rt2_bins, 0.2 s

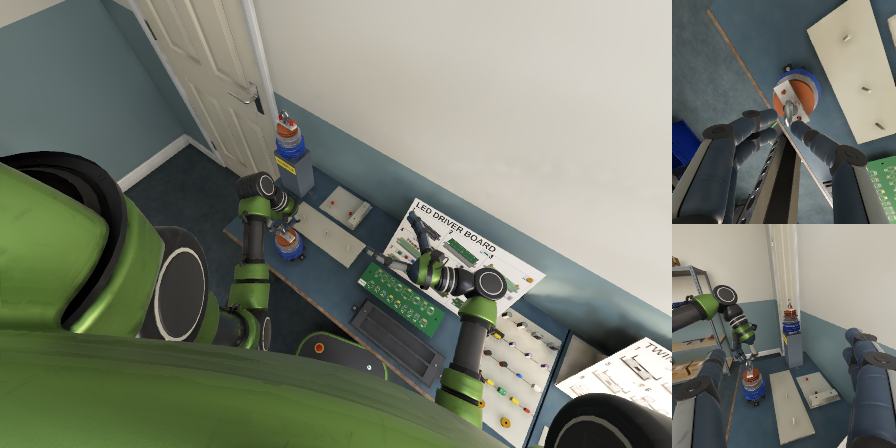R 418 -12 398, 53 85 0, 85 -53 0, 126, tips 0 -75 146, 12 74 147, -12 74 147. L 422 325 210, -11 16 -98, 57 -80 -19, 14, tips 0 16 145, 12 -16 147, -12 -15 146. Camera 92 22 1025, 43 15 -89, 33 -94 0

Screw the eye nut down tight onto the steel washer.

0 128 128 128 128 128 128 0 128 128 128 128 128 128 128 128 128 128 128 120 130 129 116 226 128 128 128 128 128 128 128 128 128
